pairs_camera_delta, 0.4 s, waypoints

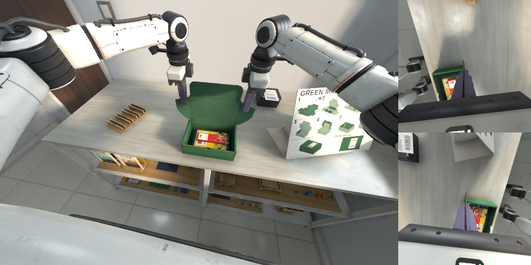R 189 -101 542, 2 59 81, -18 80 -57, 2. L -65 -136 572, 1 58 81, 18 -80 57, 2. Base. Head 11 49. Camera 1314, 0 -66 -75

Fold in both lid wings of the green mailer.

R: position x=-2 y=+8 z=-7 rotation rx=+0.5 ry=+5.3 rz=+7.8 grip=-2 | L: position x=-1 y=+9 z=-8 rotation rx=+0.7 ry=-5.7 rz=-8.3 grip=-2 | base forward=+0 left=+0 turn_left=+0.0
